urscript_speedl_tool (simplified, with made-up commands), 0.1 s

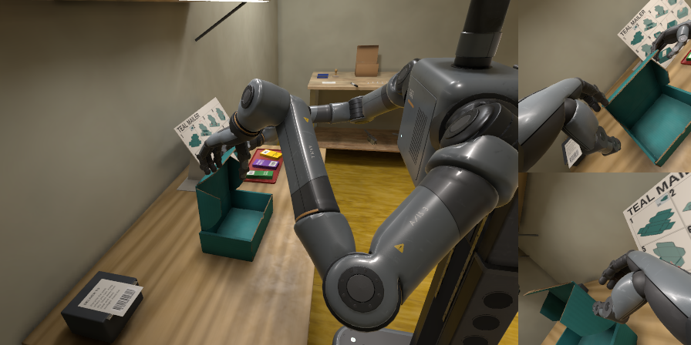R -109 442 913, -15 21 -97, -99 -6 14, 33, tips 16 23 123, 26 71 124, 6 73 124, -15 72 121. L -88 336 621, -5 100 7, 84 8 -54, 61, tips 17 -8 124, 27 -86 125, 6 -85 124, -16 -86 121. Base. Camera 1506, -2 49 87, 100 4 0

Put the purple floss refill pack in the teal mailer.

right: speedl(in_tool([-0.011, -0.022, -0.032, 0.17, -0.50, -0.34]), a=5)
right: rq_move(134)
right: set_thumb([0.002, -0.053, -0.005])
right: set_index([0.004, 0.045, -0.007])
right: set_middle([0.000, 0.052, -0.003])
right: set_ring([-0.003, 0.048, 0.000])
left: speedl(in_tool([-0.138, 0.062, 0.022, 0.09, 0.21, 0.39]), a=5)
left: rq_move(83)
left: set_thumb([-0.001, 0.012, 0.000])
left: set_index([0.002, -0.014, 0.000])
left: set_middle([0.000, -0.013, 0.000])
left: set_ring([-0.002, -0.014, 0.000])
set_base([0.000, 0.000, 0.00])
